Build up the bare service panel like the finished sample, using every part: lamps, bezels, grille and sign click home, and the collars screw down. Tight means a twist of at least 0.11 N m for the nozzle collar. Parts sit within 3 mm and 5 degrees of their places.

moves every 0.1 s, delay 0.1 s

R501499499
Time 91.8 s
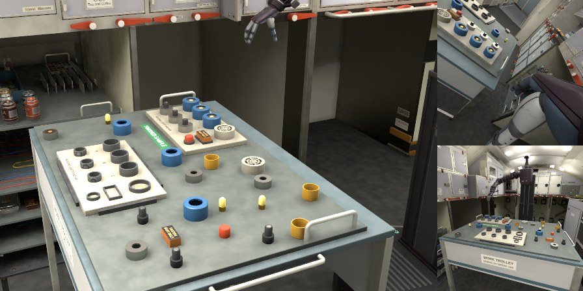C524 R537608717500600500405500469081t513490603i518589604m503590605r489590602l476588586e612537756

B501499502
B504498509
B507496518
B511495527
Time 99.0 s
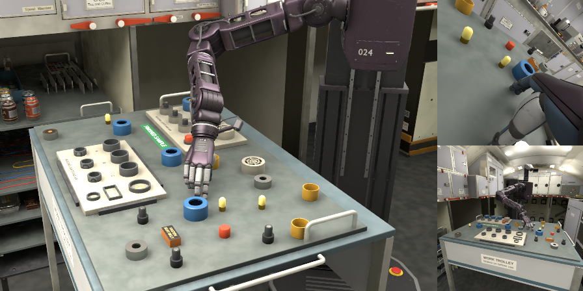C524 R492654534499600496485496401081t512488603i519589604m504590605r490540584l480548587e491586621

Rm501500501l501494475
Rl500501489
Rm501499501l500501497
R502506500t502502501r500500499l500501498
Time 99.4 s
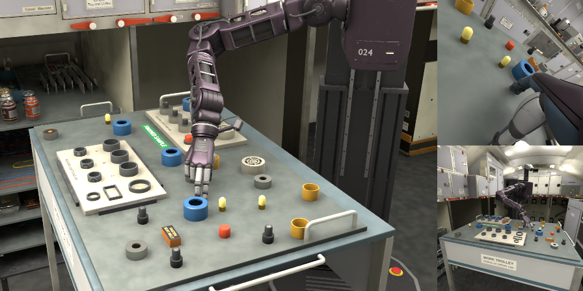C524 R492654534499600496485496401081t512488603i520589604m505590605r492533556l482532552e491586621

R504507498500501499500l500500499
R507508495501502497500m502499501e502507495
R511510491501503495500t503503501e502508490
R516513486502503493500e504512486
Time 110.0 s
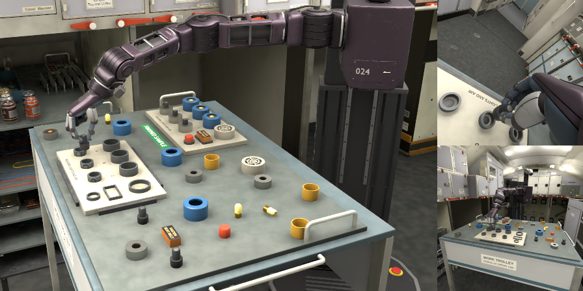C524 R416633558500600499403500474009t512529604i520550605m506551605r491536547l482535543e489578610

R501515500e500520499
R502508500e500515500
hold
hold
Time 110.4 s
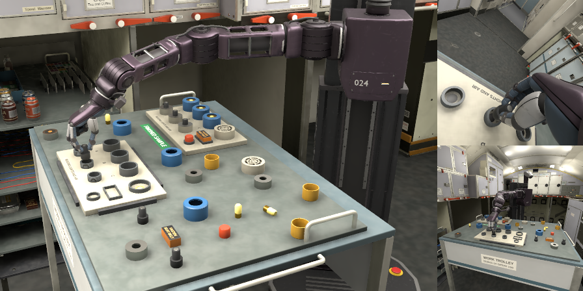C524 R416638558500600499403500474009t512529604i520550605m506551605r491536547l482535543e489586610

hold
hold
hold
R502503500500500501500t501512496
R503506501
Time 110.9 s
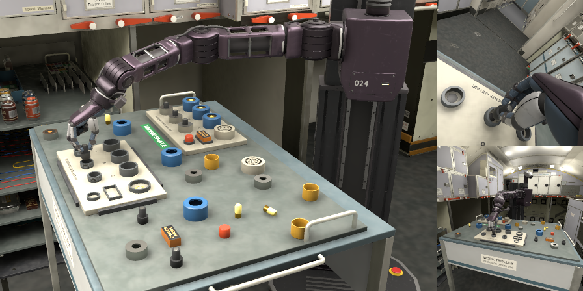C524 R416638558500600499403500474009t512529604i520550605m506551605r491536547l482535543e488586611

R503507501
R502507501
R502509500
R501510500
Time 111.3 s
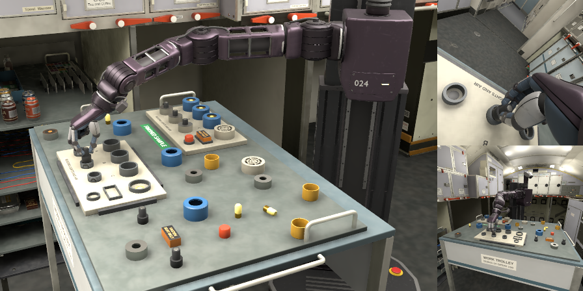C524 R417641558499600499403499474009t512529604i520550605m506551605r491536547l482535543e488587611

R501507500
hold
hold
hold
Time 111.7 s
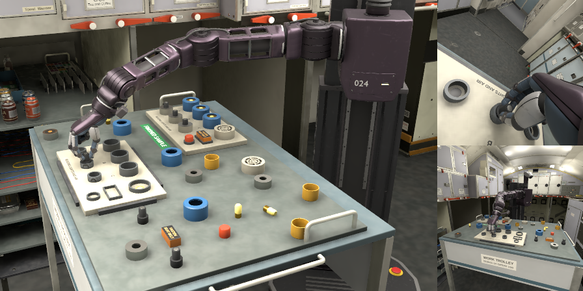C524 R417644558499600499403499474009t512529604i520550605m506551605r491536547l482535543e489588610

Rt501506498i499498499m500497499
Rt499500500i500499500m500499500
Rt500498500i500502500m500502500
R502497500t500496500i500504500m500504500
R504487499500498500500t500490500i500510500m500510500r500500501l500500501
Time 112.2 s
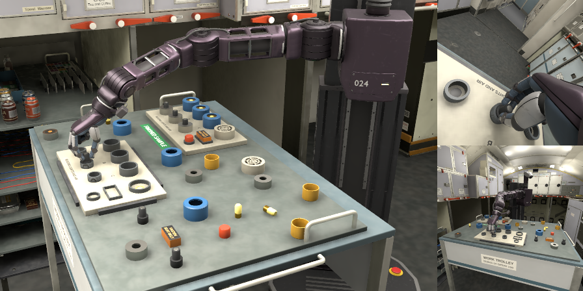C524 R417644558499600499403499474012t512528605i521551605m506552605r491536547l482535543e489588610

R509477496500496500500r500497503l501498503
R524478489500491500500i500505500m500504500r500499504l500499503
R539485480500487500500r500498504l501498504
R549492474500485500500r500499505l500499502
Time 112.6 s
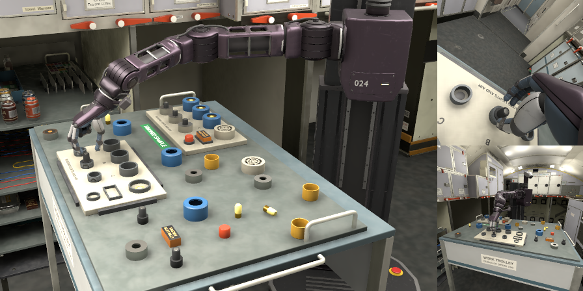C524 R420638556499600499405499469030t512519605i520560605m506561605r491534550l482534545e488586614

R552495472500485500500
R553498471500485500500r500501503l500500501
R553501472500485499500r500500501
R553502471500485499500r500500501l501500501
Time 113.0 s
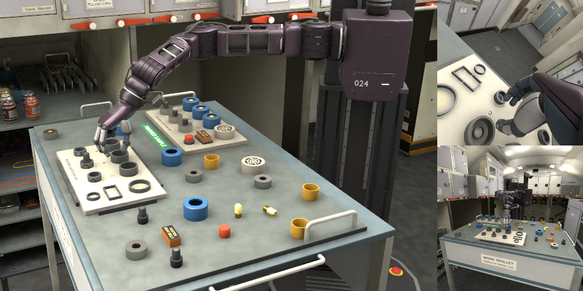C524 R440635545499600499413499450030t512518604i520560605m506561605r492534554l482533547e488586619

R553502471500485499500l501500501
R553503471501485499500l500500501
R553503472501485499500l500500502
R552504472500486500500
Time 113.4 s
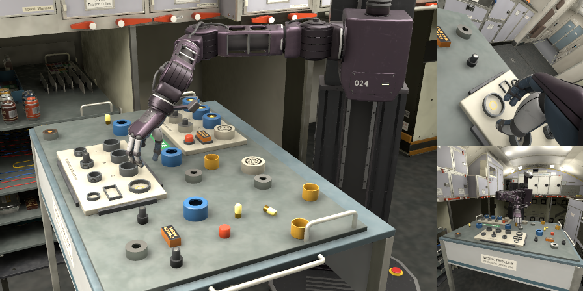C524 R461636534500600500425499433030t512518605i520560605m506561605r492534555l482533549e488586617

R552505472500486500500
R553506472500485500500
R552507472500485499500
R549508474500485499500e504496472
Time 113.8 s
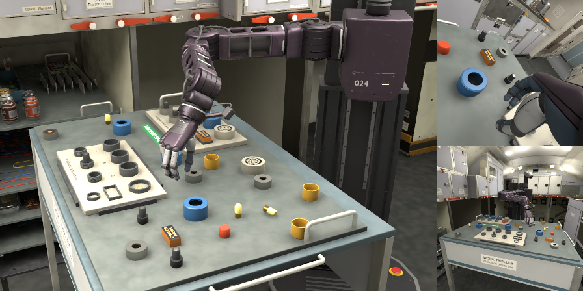C524 R481638522499600500440500420030t512518605i520560605m506561605r492534555l482533550e489587609

R545509476500486500500e505495474
R537510480500487500500e506499477
R528511486500489500500e505504482
R515507492e503503490
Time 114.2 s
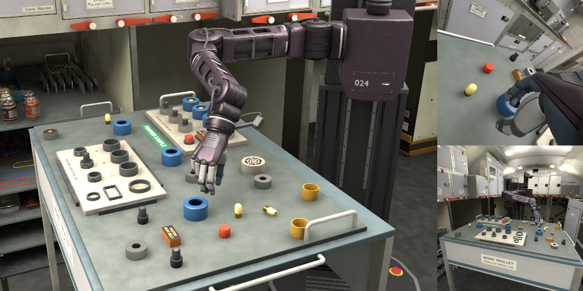C524 R498642513500600500456500410030t512518605i520560605m506561605r492534555l482533550e491586598

R506503498500497500500e501500496
hold
R501499501
hold
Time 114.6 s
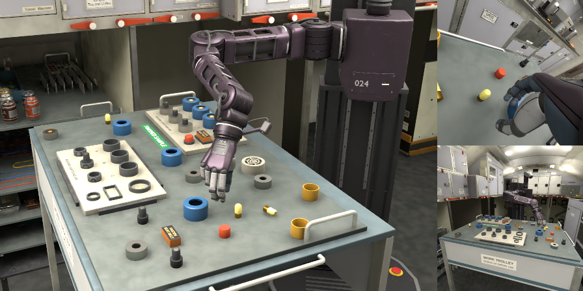C524 R502644511500600501462500408030t512518605i520560605m506561605r492534555l482533550e492586596

R506497496500499500500
R513492490500497500500
R520493484500495500500
R522500483500494500500
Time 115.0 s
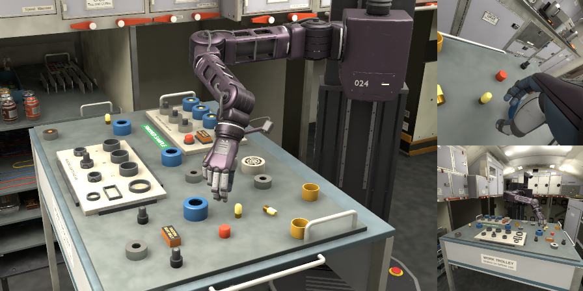C524 R504643509500600501464500407030t512518605i520560605m506561605r492534555l482533550e492586594

R518505487499495500500
R509504494
hold
R501499500500500500500
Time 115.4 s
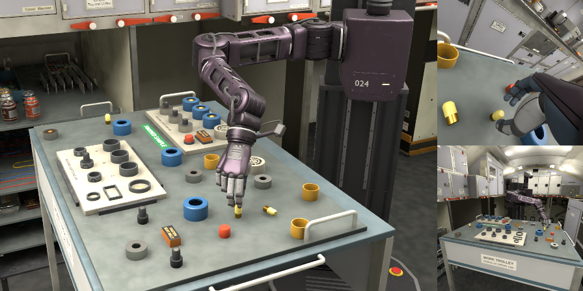C524 R510644504500600500469500405030t512518605i520560605m506561605r492534555l482533550e494587589

hold
hold
R501508502t501505500i499496500m500496500
R501516503
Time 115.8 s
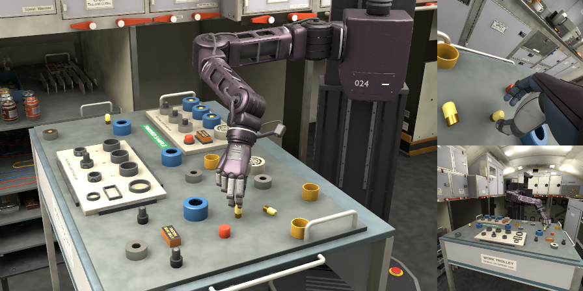C524 R510644503500600500469500405030t512518605i520560605m506561605r492534555l482533550e494587588

R501514502t500505500i500496500m500496500
R501506501t500504500i500496500m500495500
Rt500504500i500496500
Rt500504500i500496500m500495500
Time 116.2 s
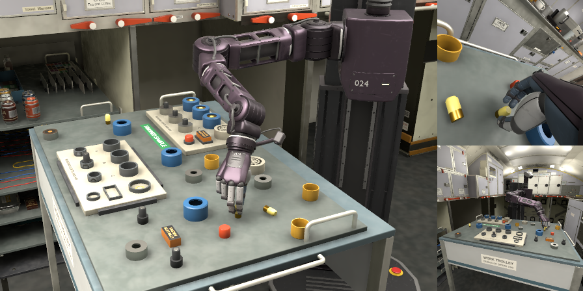C524 R510648504500600500469500405020t513523605i520555605m506556605r492534555l482533550e495588588

Rt500504500i500496500m500495500
Rt500504500i500496500m500495500
Rt500501500i500496500m499500500
R500498501t500499500i500495500m500501500
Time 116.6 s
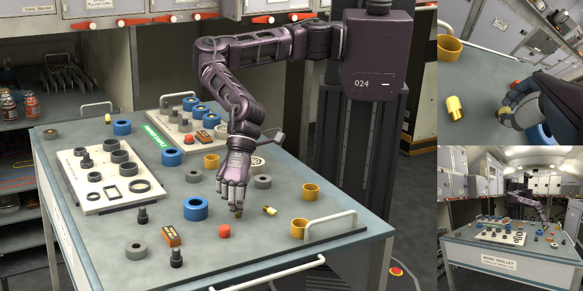C524 R510648504500600500469500405011t513527605i520550605m506551606r492534555l482533550e494588588

R497492503500503500500i500495500
R492486506500505500500t500504499i500499500m500498500
R482484513500509500500t501511497i499499499m500496498r500500498l500500499
R471485521500512500500t501509498i499500499m500497499l501500498
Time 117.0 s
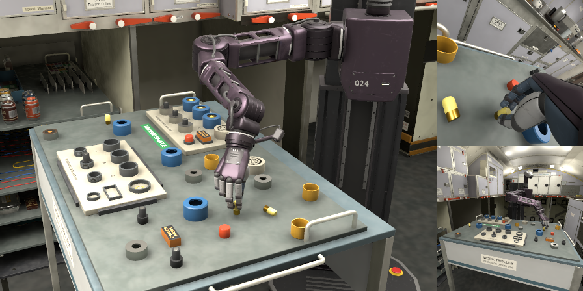C524 R509646505500600500466500406011t513526605i520547606m506551606r492534555l482533550e494588590

R462487527500515500500i499497498m500496498r500500497
R458489530500516500500t500508498i499495498l501500498
R456491531500516500500t500509497m499495498r500500498l500500498
R456491530500515500500r500500498l500500498
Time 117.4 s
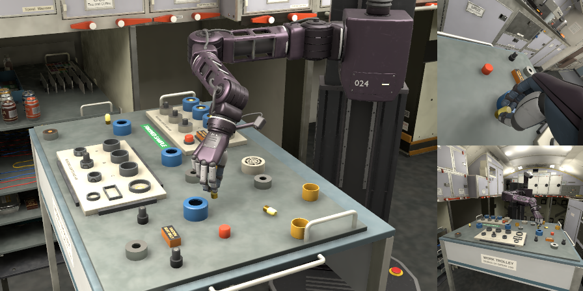C524 R495641515500600500449500414008t513528605i520548605m506551605r492534553l483533548e490586600

R455492531500516501500r500500498l500500498
R455493531501516501500m500495498r500500498
R456494531501515500500t501509497r500500498l500501498
R456495531500515500500t501510497r500501498
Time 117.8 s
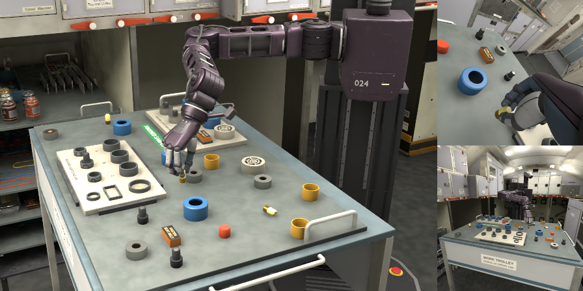C524 R477638527500600500432500427008t513529604i520548605m505550605r492533550l482533546e488586612

R455496531500516501500m500494498l500501498
R456497531500516501500i499495498r500501499
R458498529500515500500r500501499l500501499
R462500527500515500500
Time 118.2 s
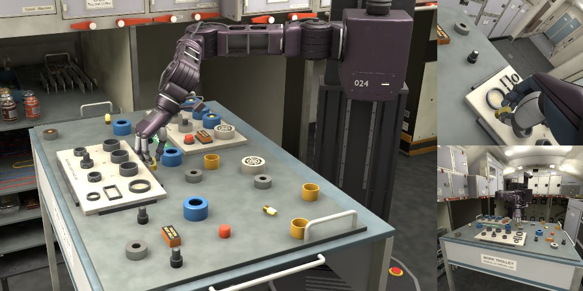C524 R459636539500600500418500443008t513529604i520548605m505550605r492534548l482534543e488586620

R469503522500514501500t501511497
R477505516500511501500r499501499
R487504509500507501500
hold
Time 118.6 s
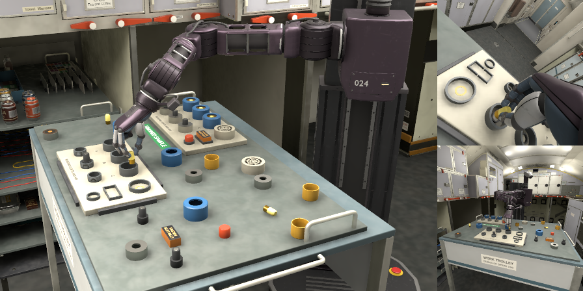C524 R446638548500600500409500459008t513529604i520548605m505550605r492535547l482535543e488586623

Rt501512496i499494498m500494497
hold
hold
R502505498503500503500
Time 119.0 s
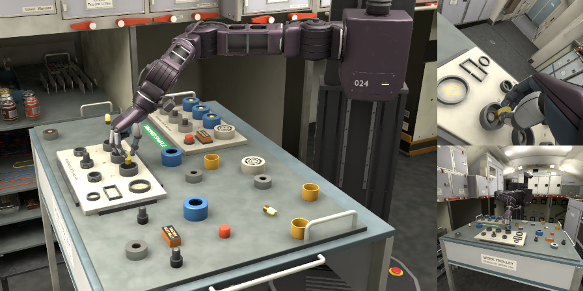C524 R444638549500600500408500462008t513529604i520548605m506550605r491536547l482535543e488586623

R503511497505500506500
R503512497505500505500
R503509498
R501506500
